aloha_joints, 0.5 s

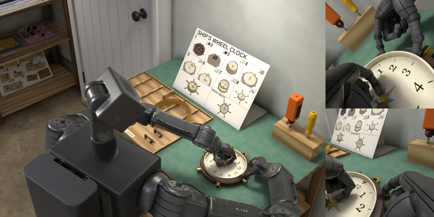R joints 59 55 -78 84 117 -29 2, 570 -194 833, -13 66 -74, 98 20 1, 41, tips 17 3 104, 15 75 106, 5 37 61, -8 34 54, -18 33 49. L joints 75 6 -96 79 43 -59 64, 553 -106 818, 0 0 -100, -91 40 0, 4, tips 15 -27 89, 18 -50 91, 5 -37 61, -8 -34 53, -18 -33 49. Torso joints 680. Base. Camera -530 -652 2054, 61 48 -63, 61 -79 -1
[1.301, 0.104, -1.680, 1.373, 0.745, -1.025, 1.108, 0.05, 0.015, -0.027, 0.089, 0.018, -0.050, 0.091, 0.005, -0.037, 0.061, -0.008, -0.034, 0.053, -0.018, -0.033, 0.049, 1.023, 0.968, -1.363, 1.464, 2.036, -0.511, 0.035, 0.50, 0.017, 0.003, 0.104, 0.015, 0.075, 0.106, 0.005, 0.037, 0.061, -0.008, 0.034, 0.054, -0.018, 0.033, 0.049, 0.680, 0.000, 0.000, 0.000]

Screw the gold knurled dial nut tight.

[1.336, 0.144, -1.712, 1.313, 1.056, -0.762, 0.545, 0.00, 0.017, -0.042, 0.082, 0.019, -0.034, 0.081, 0.005, -0.037, 0.057, -0.008, -0.034, 0.051, -0.017, -0.033, 0.046, 1.019, 0.959, -1.368, 1.451, 2.034, -0.514, 0.033, 0.47, 0.012, 0.004, 0.105, 0.012, 0.075, 0.106, 0.005, 0.037, 0.061, -0.008, 0.034, 0.055, -0.017, 0.033, 0.049, 0.679, 0.000, 0.000, 0.000]
